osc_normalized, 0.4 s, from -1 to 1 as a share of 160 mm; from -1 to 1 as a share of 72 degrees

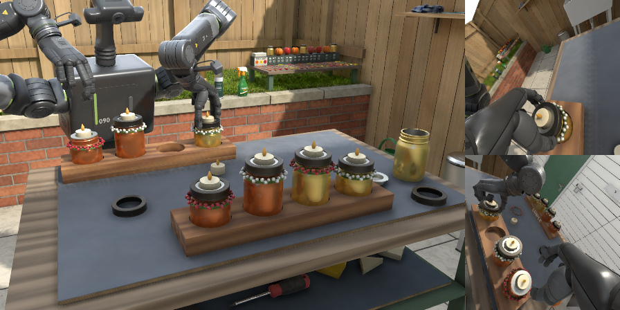R 363 -182 1078, 2 1 -100, 94 34 2, 49, tips 15 14 125, 24 79 126, 6 78 126, -10 40 66, -22 39 59. L 445 138 975, -1 2 -100, 44 -90 -2, 67, tips 16 -7 124, 24 -89 125, 6 -89 125, -10 -40 62, -21 -40 55. Base. Camera 1361 -455 1290, -75 56 -36, 60 80 0

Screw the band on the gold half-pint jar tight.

[-0.002, -0.001, 0.001, 0.000, 0.000, 0.000, -0.03, 0.000, 0.000, 0.000, 0.000, 0.000, 0.000, 0.000, 0.000, 0.000, 0.000, 0.000, 0.000, 0.000, 0.000, 0.000, 0.000, 0.002, -0.019, -0.004, 0.002, -0.330, -0.09, 0.000, 0.000, 0.000, 0.000, 0.000, 0.000, 0.000, 0.000, 0.000, 0.000, 0.000, -0.016, -0.004, -0.001, -0.014, 0.000, 0.000, 0.000]
